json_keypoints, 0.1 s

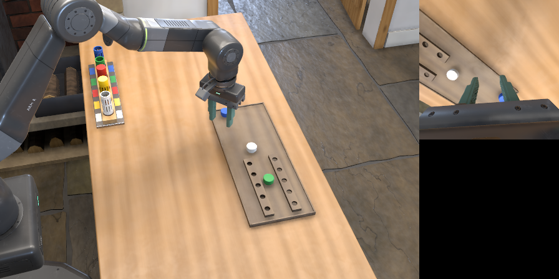R 685 86 84, -1 0 -100, -69 73 1, 41. Base. Camera 359 -895 1040, 20 68 -71, 96 -28 0
{"arm": {"points": [686.0, 85.2, 203.7, 706.4, 63.3, 83.5, 664.2, 107.9, 83.9]}, "base": [0.0, 0.0, 0.000]}

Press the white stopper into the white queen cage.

{"arm": {"points": [721.5, 49.0, 189.7, 742.5, 26.7, 69.7, 700.4, 71.3, 69.8]}, "base": [0.0, -0.1, 0.000]}
